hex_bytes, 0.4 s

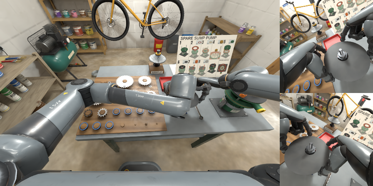R 290 418 341, -30 95 -11, -26 3 96, 57, tips 13 -4 123, 28 95 125, 6 44 71, -13 41 63. L 173 415 319, 19 98 0, 13 -3 -99, 55, tips 14 2 124, 28 -94 125, 6 -44 71, -13 -40 63. Base. Head 0 50. Camera 547, 0 77 64, 100 0 0

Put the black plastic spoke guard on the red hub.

7C780488E8008008009238008008008008008008008008008008008007D97F689780080080075B800800800800800800800800800800800800800800800800800
